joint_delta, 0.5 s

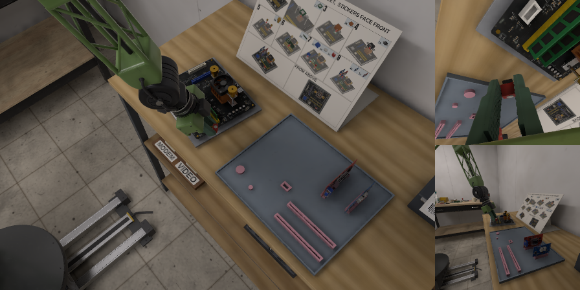R joints -2 54 107 11 -6 8, 939 33 66, 42 0 -91, 26 96 12, 19. Torso joints 806. Base. Camera 880 -512 850, 6 53 -84, 97 -23 -8

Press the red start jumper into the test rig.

R488494570278371522481 B500500500
